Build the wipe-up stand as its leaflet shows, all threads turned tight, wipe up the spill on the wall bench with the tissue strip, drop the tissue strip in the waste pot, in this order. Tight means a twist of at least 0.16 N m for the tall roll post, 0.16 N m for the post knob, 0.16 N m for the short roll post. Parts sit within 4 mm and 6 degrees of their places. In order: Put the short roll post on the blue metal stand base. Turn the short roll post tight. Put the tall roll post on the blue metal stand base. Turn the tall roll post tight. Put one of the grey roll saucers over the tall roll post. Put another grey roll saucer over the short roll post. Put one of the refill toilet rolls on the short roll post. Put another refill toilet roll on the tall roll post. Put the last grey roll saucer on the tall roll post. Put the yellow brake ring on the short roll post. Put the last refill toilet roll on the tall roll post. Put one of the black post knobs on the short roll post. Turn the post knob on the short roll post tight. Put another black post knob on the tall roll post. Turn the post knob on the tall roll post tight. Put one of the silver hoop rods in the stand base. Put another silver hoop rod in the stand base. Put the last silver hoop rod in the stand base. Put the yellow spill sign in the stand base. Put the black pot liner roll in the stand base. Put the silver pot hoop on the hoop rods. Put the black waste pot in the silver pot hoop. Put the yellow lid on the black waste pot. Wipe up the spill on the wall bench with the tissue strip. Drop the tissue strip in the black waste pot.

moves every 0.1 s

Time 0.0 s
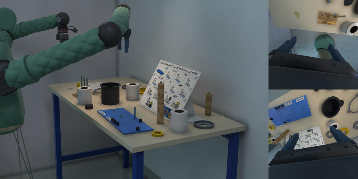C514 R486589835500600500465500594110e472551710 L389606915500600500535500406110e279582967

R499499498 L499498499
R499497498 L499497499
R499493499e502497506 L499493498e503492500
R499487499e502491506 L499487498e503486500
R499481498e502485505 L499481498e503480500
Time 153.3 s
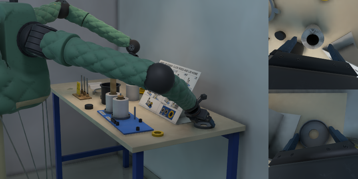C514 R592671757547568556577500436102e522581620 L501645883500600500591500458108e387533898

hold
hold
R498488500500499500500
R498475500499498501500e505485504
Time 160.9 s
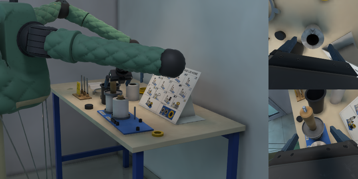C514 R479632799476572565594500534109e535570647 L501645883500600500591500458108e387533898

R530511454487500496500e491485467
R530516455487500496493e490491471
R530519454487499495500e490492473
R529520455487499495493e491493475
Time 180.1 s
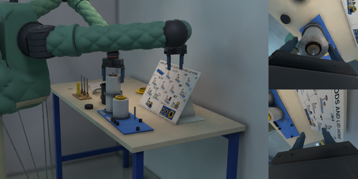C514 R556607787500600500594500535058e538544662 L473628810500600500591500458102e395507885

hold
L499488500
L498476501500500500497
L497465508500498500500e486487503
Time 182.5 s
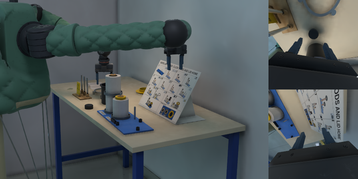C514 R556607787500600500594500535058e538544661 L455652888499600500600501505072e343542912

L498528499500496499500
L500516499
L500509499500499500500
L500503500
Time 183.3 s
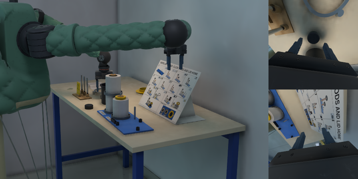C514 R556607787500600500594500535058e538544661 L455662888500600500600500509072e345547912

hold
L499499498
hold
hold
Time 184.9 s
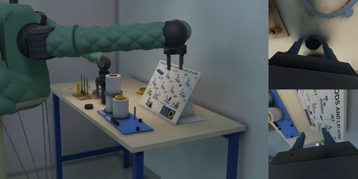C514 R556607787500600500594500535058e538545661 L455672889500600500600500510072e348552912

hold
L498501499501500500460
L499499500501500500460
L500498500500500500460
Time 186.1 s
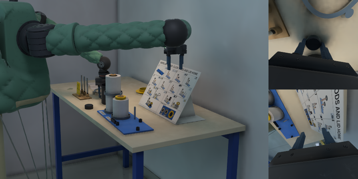C514 R556607787500600500594500535058e538544661 L455672889500600500600500510049e348552912

hold
hold
hold
hold
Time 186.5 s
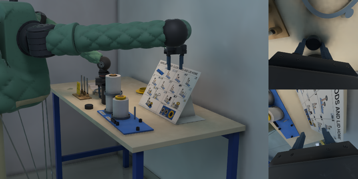C514 R556607787500600500594500535058e538544661 L455672889500600500600500510049e348552912

L499498500
hold
hold
hold
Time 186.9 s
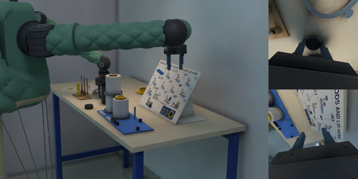C514 R556607787500600500594500535058e538544661 L455672889500600500600500510049e348552912

L499487500
L499474500
L499459499e499484499
L499452498
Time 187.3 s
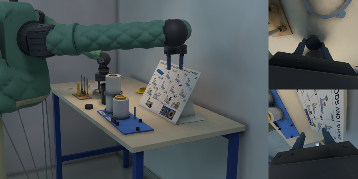C514 R556607787500600500594500535058e538544661 L455663889501600500600499510049e345548912

L500445497
L501443495e498480498
L503447486e504478497
L506449477e510479496
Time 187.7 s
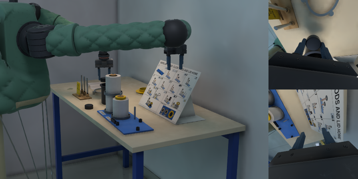C514 R556606787500600500594500535058e538544661 L456641887501600500600499510049e340537911

L508458466e518482495
L511464459
L512471453
L513475450e534488492
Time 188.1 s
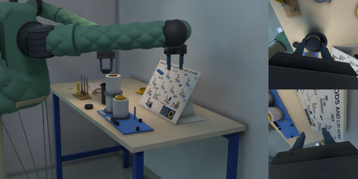C514 R556607787500600500594500535058e538544661 L461626871500600500600500510049e346530909

L513478449e538487490
L513480448e538490490
L513481447e539492489
L514481447e541490487
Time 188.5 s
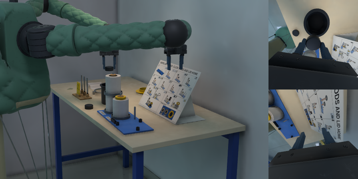C514 R556607787500600500594500535058e538544661 L467618849500600501600500510049e360523905

L514481449e541489485
L513482448e541490484
L512482448e541491482
L513481448e542491480
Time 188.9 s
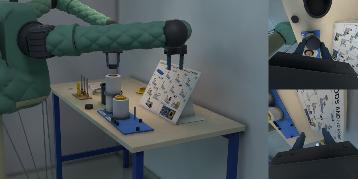C514 R556607787500600500594500535058e538544661 L473610827500600501600500510049e376517899

L513481449e541490478
L513481449
L512482448
L513485448
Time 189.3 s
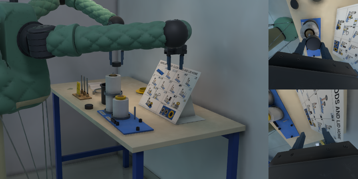C514 R556607787500600500594500535058e538544662 L479603806500600501600500510049e391511889

L512499450e544500472
L511516455e543509474
L507534468e537520481
L504546480e531530488
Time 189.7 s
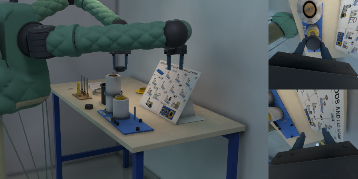C514 R556607787500600500594500535058e538544662 L484609788500600501600500510049e407512879

L501548492e523532494
L499544498e517531497
L498535499e513526498
L498527499
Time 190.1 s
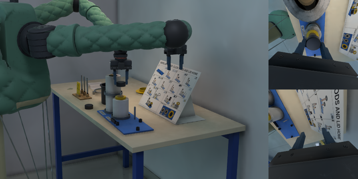C514 R556607787500600500594500535058e538544662 L485628786500600500600500510049e414522877

L498517499
L498510500
L498504501
hold
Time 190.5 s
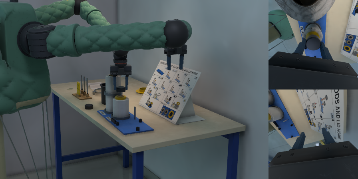C514 R556607787500600500594500535058e538544662 L485634785500600500600500510049e415526877

hold
hold
hold
hold
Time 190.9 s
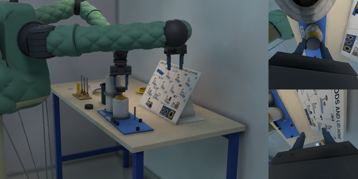C514 R556607787500600500594500535058e538544662 L485634786500600500600500510049e415526877

hold
hold
hold
L498501499
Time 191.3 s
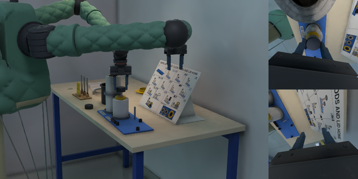C514 R556607787500600500594500535058e538544662 L485634786500600500600500510049e415526877

L498503498
L498505498
L498506499
L498508500
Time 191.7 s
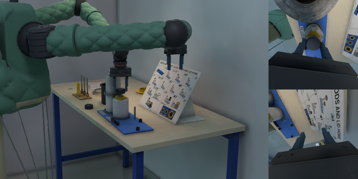C514 R556607787500600500594500535058e538544662 L484636785500600500600500510049e416528877

L499508500
hold
L499501500
hold
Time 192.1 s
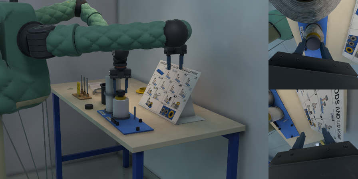C514 R556607787500600500594500535058e538544662 L484638785500600500600500510049e417529877

hold
L499501500500523500500e502505500
L499500500500546500500
L499500500500556500500e503509499
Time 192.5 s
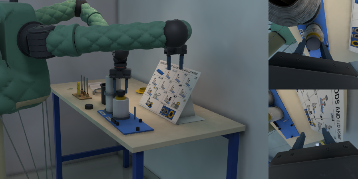C514 R556607787500600500594500535058e538544662 L484638785500600500598500480049e417529877

L499500500500558500500
L499500500500558500500e501509502
L499500500500557500500
L499500500500558500500e502508500
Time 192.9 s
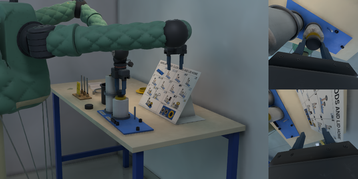C514 R556606787500600500594500535058e538544662 L484638785500600500552500414049e416531878

L499500500500556500500
L500500499500558500500e503508499
L500500499500558500500
L500500499500558500500e503508499
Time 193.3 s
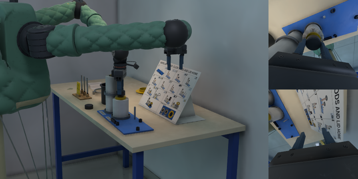C514 R556606787500600500594500535058e538544662 L484638785500600500474500403049e416532878

L500500499500558500500
L499500499500558500500e502507500
L499500499500557500500
L499500499500557500500e503507499
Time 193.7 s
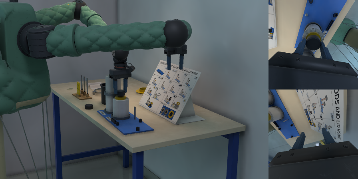C514 R556607787500600500594500535058e538544662 L484638785500600500412500453049e416533879

L499500499500557500500
L499500499500558500500e502508500
L499500499500557500500
L499500499500557500500e502508500
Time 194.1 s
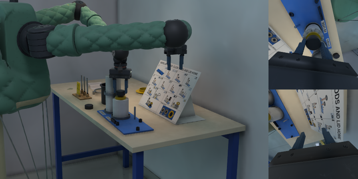C514 R556607787500600500594500535058e538544662 L484638785500600500405500531049e416534879

L499500499500558500500
L499500499500558500500e503505498
L499500499500558501500
L498500499500558501500
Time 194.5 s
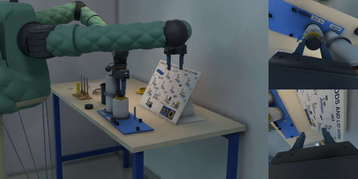C514 R556607787500600500594500535058e538544662 L484638785500600500458500591049e416535879

L498500499500557500500e502507500
L498500499500558500500
L498500499500557500500e503505498
L498500499500558500500
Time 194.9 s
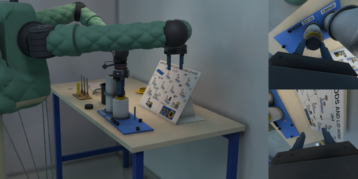C514 R556607787500600500594500535058e538544662 L484638785500600500537500593049e415536880

L499500499500553500513
L499500500500536500500e502506500
hold
hold
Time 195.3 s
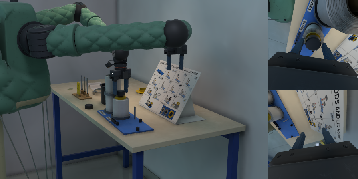C514 R556607787500600500594500535058e538544662 L484638785500600500578500563062e416536880

L498499500500500500500
hold
hold
hold
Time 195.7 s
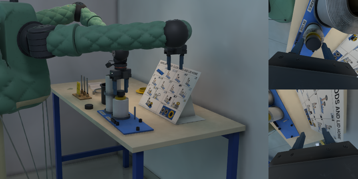C514 R556607787500600500594500535058e538544662 L484639785500600500578500563062e415536880

hold
hold
L498499500
hold
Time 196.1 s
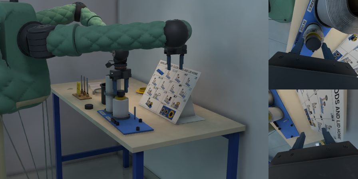C514 R556607787500600500594500535058e538544662 L484639785500600500578500563062e415536880

hold
hold
L499498500500477500500
L499498500500454500500e502504499
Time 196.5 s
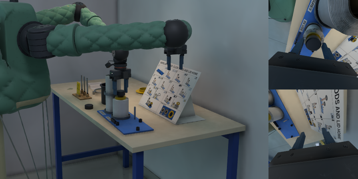C514 R556607787500600500594500535058e538544662 L484639785500600500571500571062e415536880

L498499500500442500500
L498499500501442499500e502502499
L499499500501441499500e503502498
L499498500500441500500
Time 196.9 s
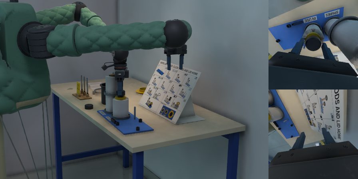C514 R556607787500600500594500535058e538544662 L484639785500600501495499600062e416535879

L499498500500442500500e502503499
L498499500500442500500
L499499500500442499500e502501499
L498499500500442499500
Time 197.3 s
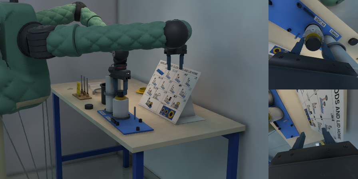C514 R556607787500600500594500535058e538544662 L484639785500600500423500563062e416535879

L499498500500442500500e502501499
L498499500500441500500
L499498500500442500500e502502499
L498498500500443500500
